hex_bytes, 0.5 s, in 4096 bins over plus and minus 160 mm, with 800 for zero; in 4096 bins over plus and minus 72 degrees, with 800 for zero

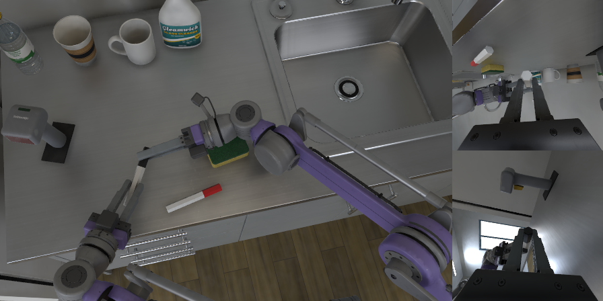R -162 852 310, -94 15 -30, 10 98 19, 16. L -184 860 241, 26 42 87, -96 0 29, 17. Camera 945, 2 93 36, 100 -2 0

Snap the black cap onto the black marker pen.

8208007DF7FD80B7F971980C7FE7EA800800800FF7
